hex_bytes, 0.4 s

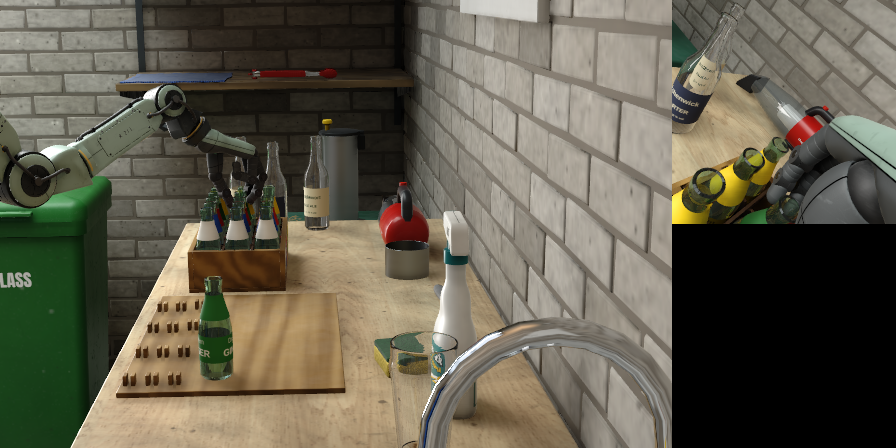R -208 418 2160, 15 99 7, 89 -16 43, 20, tips 20 36 149, 31 74 150, 8 75 150, -14 52 67. Base. Camera 1466, 0 22 98, 100 1 0

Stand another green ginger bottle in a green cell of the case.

79C80C69380A7F581BB258007818008018878028018867FF8007EF83B800800800
